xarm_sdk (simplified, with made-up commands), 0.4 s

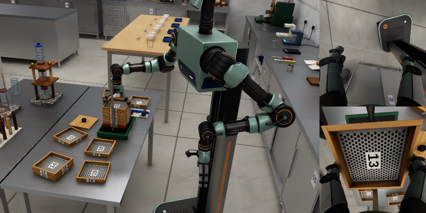R 397 -468 185, 0 0 -100, 90 -43 0, 126, tips 0 -80 142, 12 84 140, -12 84 140. L 123 281 163, 0 0 -100, -27 -96 0, 126, tips 0 75 145, 12 -74 147, -12 -74 147. Base. Camera 664 1304 1085, -27 -85 -45, -96 28 4
right.set_servo_cartesian([396.5, -467.6, 185.0, -180.0, 0.1, 64.7])
right.set_gripper_position(850)
right.move_thumb(0.0, -80.3, 141.6)
right.move_index(11.5, 83.5, 139.9)
right.move_middle(-11.5, 83.6, 139.8)
left.set_servo_cartesian([123.3, 280.5, 162.6, -179.9, 0.1, -15.8])
left.set_gripper_position(850)
left.move_thumb(0.0, 75.1, 145.4)
left.move_index(11.5, -74.1, 146.5)
left.move_middle(-11.5, -74.1, 146.5)
base.move(0.0, 0.0, 0.0)

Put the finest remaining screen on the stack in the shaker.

right.set_servo_cartesian([396.5, -467.3, 182.8, -180.0, 0.1, 64.7])
right.move_thumb(0.0, -82.7, 139.6)
right.move_index(11.5, 85.7, 138.2)
right.move_middle(-11.5, 86.2, 138.1)
left.set_servo_cartesian([123.3, 280.6, 162.6, -179.8, 0.1, -15.8])
base.move(-0.1, -0.1, 0.0)
